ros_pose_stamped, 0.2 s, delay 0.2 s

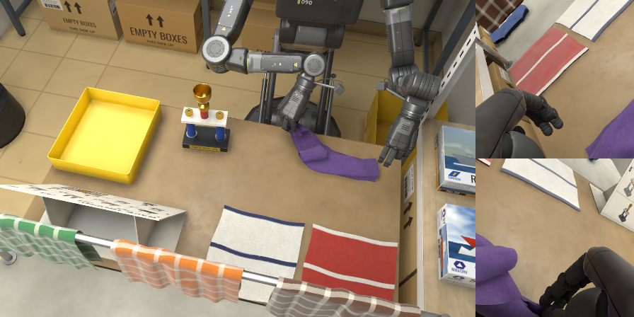R 444 -38 63, 1 0 -100, 87 -49 1, 0, tips 14 38 125, 23 49 125, 5 50 125, -10 43 56, -22 42 51. L 547 242 128, 0 0 -100, -96 28 0, 44, tips 15 -17 125, 24 -76 125, 6 -76 125, -10 -40 66, -21 -39 59. Base. Camera 1293 -111 1173, -53 -7 -84, -14 99 1
right_pose: {position: {x: 0.4439, y: -0.0376, z: 0.0632}, orientation: {x: 0.862, y: 0.507, z: 0.003, w: 0.003}}
right_gripper: {position: 0.0000}
right_thumb: {thumb_x: 0.0136, thumb_y: 0.0383, thumb_z: 0.1245}
right_index: {index_x: 0.0232, index_y: 0.0491, index_z: 0.1254}
right_middle: {middle_x: 0.0050, middle_y: 0.0502, middle_z: 0.1246}
right_ring: {ring_x: -0.0097, ring_y: 0.0433, ring_z: 0.0556}
right_little: {little_x: -0.0219, little_y: 0.0417, little_z: 0.0510}
left_pose: {position: {x: 0.5468, y: 0.2417, z: 0.1276}, orientation: {x: -0.598, y: 0.801, z: 0.001, w: 0.001}}
left_gripper: {position: 0.0442}
left_thumb: {thumb_x: 0.0149, thumb_y: -0.0172, thumb_z: 0.1245}
left_index: {index_x: 0.0239, index_y: -0.0763, index_z: 0.1254}
left_middle: {middle_x: 0.0060, middle_y: -0.0765, middle_z: 0.1250}
left_ring: {ring_x: -0.0099, ring_y: -0.0399, ring_z: 0.0660}
left_little: {little_x: -0.0211, little_y: -0.0394, little_z: 0.0590}
base: {forward: 0.0000, left: 0.0000, turn_left: 0.000}

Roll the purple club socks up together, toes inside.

right_pose: {position: {x: 0.4140, y: -0.0348, z: 0.0546}, orientation: {x: 0.919, y: 0.394, z: 0.001, w: 0.001}}
right_thumb: {thumb_x: 0.0189, thumb_y: 0.0717, thumb_z: 0.1081}
right_index: {index_x: 0.0183, index_y: 0.0330, index_z: 0.1176}
right_middle: {middle_x: 0.0050, middle_y: 0.0356, middle_z: 0.1156}
right_ring: {ring_x: -0.0098, ring_y: 0.0435, ring_z: 0.0554}
right_little: {little_x: -0.0213, little_y: 0.0410, little_z: 0.0512}
left_pose: {position: {x: 0.5468, y: 0.2415, z: 0.1270}, orientation: {x: -0.599, y: 0.801, z: 0.001, w: 0.001}}
left_gripper: {position: 0.0446}
left_thumb: {thumb_x: 0.0144, thumb_y: -0.0170, thumb_z: 0.1242}
left_index: {index_x: 0.0238, index_y: -0.0762, index_z: 0.1254}
left_ring: {ring_x: -0.0099, ring_y: -0.0398, ring_z: 0.0660}
left_little: {little_x: -0.0215, little_y: -0.0396, little_z: 0.0586}
